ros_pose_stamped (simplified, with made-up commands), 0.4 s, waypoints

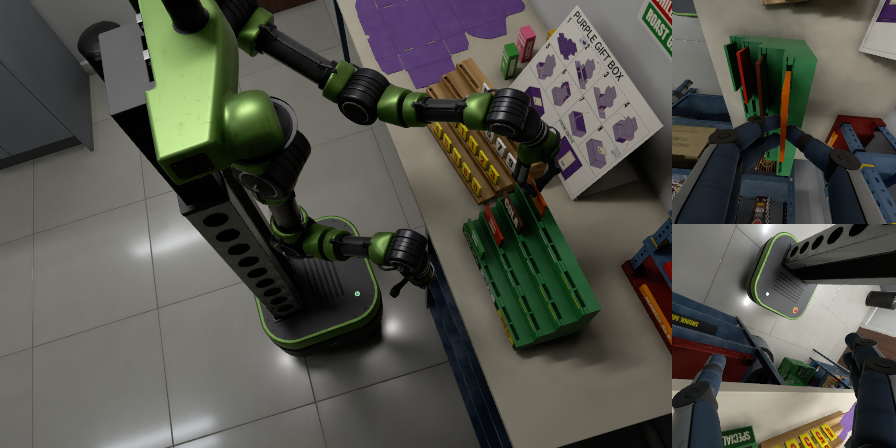R 279 -346 924, -17 46 -87, -52 71 48, 126, tips 0 -75 146, 12 74 147, -12 74 147. L 612 -340 1106, -4 -32 -95, 100 -7 -2, 1, tips 0 9 145, 12 -10 146, -12 -9 146. Base. Camera 150 -831 2210, 1 46 -89, 94 -30 -15
right_pose: {position: {x: 0.2794, y: -0.3463, z: 0.9244}, orientation: {x: 0.283, y: -0.924, z: -0.256, w: 0.014}}
right_gripper: {position: 0.1261}
right_thumb: {thumb_x: 0.0000, thumb_y: -0.0749, thumb_z: 0.1456}
right_index: {index_x: 0.0115, index_y: 0.0737, index_z: 0.1467}
right_middle: {middle_x: -0.0115, middle_y: 0.0737, middle_z: 0.1467}
left_pose: {position: {x: 0.6118, y: -0.3403, z: 1.1061}, orientation: {x: 0.719, y: 0.676, z: -0.127, w: 0.103}}
left_gripper: {position: 0.0008}
left_thumb: {thumb_x: 0.0000, thumb_y: 0.0086, thumb_z: 0.1448}
left_index: {index_x: 0.0115, index_y: -0.0097, index_z: 0.1462}
left_middle: {middle_x: -0.0115, middle_y: -0.0089, middle_z: 0.1464}
base: {forward: 0.0000, left: 0.0000, turn_left: 0.000}

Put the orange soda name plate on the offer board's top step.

right_pose: {position: {x: 0.2794, y: -0.3462, z: 0.9243}, orientation: {x: 0.283, y: -0.925, z: -0.255, w: 0.014}}
right_middle: {middle_x: -0.0115, middle_y: 0.0736, middle_z: 0.1467}
left_pose: {position: {x: 0.6121, y: -0.3377, z: 1.0895}, orientation: {x: 0.727, y: 0.667, z: -0.127, w: 0.105}}
left_gripper: {position: 0.0000}
left_thumb: {thumb_x: 0.0000, thumb_y: -0.0030, thumb_z: 0.1391}
left_index: {index_x: 0.0115, index_y: 0.0014, index_z: 0.1411}
left_middle: {middle_x: -0.0115, middle_y: 0.0018, middle_z: 0.1418}
